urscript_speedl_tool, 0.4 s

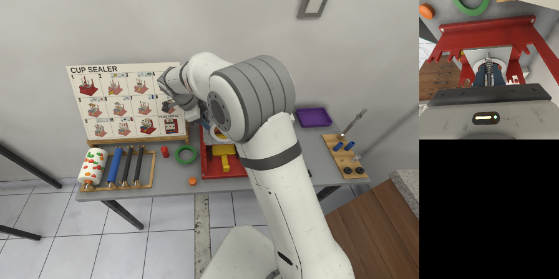R -11 560 490, 45 89 3, -7 0 100, 16. Base. Head 36 53. Camera 736, 0 80 60, 100 0 0

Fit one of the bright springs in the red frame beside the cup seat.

speedl(in_tool([0.023, -0.002, 0.043, 0.00, 0.00, 0.00]), a=5)
rq_move(236)
set_base([0.000, 0.000, 0.000])
set_head([0.00, 0.00])
